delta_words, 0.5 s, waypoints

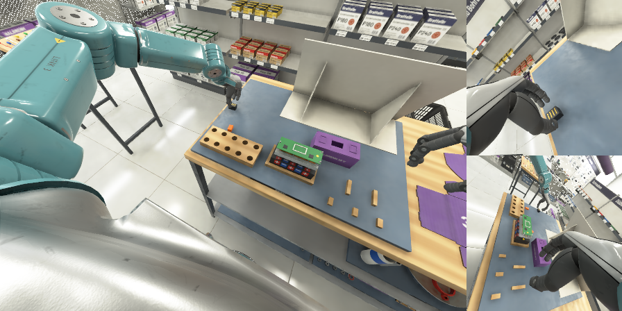R 375 268 148, 0 100 0, -45 0 89, 46, tips 15 17 125, 24 77 126, 6 77 125. L -1 427 571, 0 100 0, -42 0 -91, 38, tips 15 -20 125, 24 -73 126, 6 -74 125. Base. Camera 478, 0 82 57, 100 0 0

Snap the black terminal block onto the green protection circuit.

R right 0 tipaway 0 open 1t500499500i500499500m500500500 L left 1 down 17 away 1 close 1i500500500m500500500 B500500500
